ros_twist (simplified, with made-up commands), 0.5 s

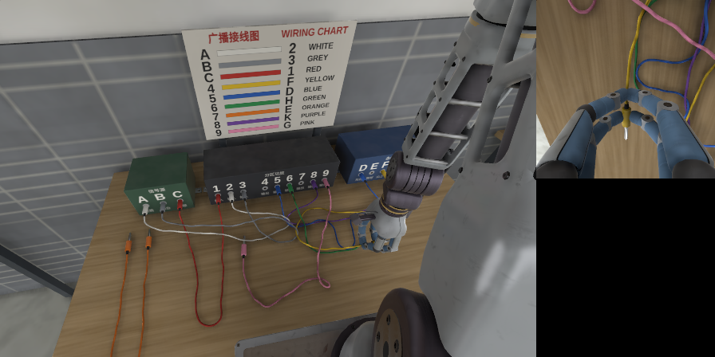R 513 -143 59, -3 1 -100, 100 2 -3, 0, tips 19 -2 146, 18 7 146, -18 12 145, -18 -10 145. Base. Head -10 47. Camera 251 176 637, 67 -12 -73, -17 -99 0

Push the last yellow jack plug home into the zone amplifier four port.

twist: {linear: {x: 0.052, y: 0.080, z: 0.060}, angular: {x: 0.03, y: 0.00, z: 0.52}}
gripper: {position: 0.000}
thumb: {thumb_x: 0.000, thumb_y: 0.000, thumb_z: 0.000}
index: {index_x: 0.000, index_y: 0.000, index_z: 0.000}
middle: {middle_x: 0.000, middle_y: 0.000, middle_z: 0.000}
ring: {ring_x: 0.000, ring_y: 0.000, ring_z: 0.000}
cmd_vel: {linear: {x: 0.000, y: 0.000}, angular: {z: 0.000}}
head: {pan: 0.00, tilt: 0.00}
